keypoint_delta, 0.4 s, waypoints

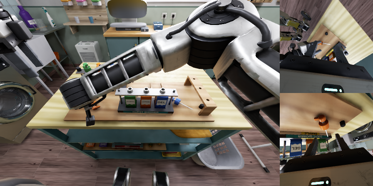R -227 307 275, -41 71 58, -81 1 -58, 58. L -325 152 257, -1 100 0, -42 -1 91, 56. Base. Head 5 46. Camera 396, 0 72 70, 100 0 0

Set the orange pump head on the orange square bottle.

R500556501500500499499499499 L500500500 B500500500
